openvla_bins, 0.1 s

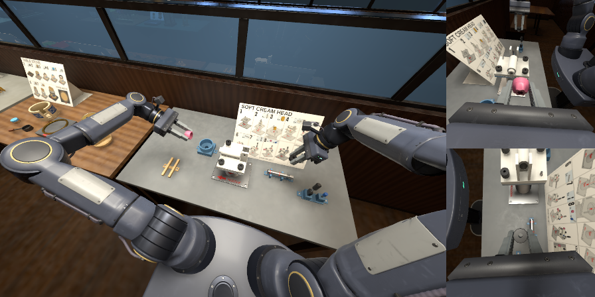R 283 39 597, -39 49 78, 22 -77 60, 27. L -151 -60 629, 83 50 25, -28 76 -58, 34. Base. Camera 743, 0 -61 -79

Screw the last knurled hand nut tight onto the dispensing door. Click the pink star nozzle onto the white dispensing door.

112 118 132 127 105 99 36 128 128 128 128 128 128 54 128 128 128
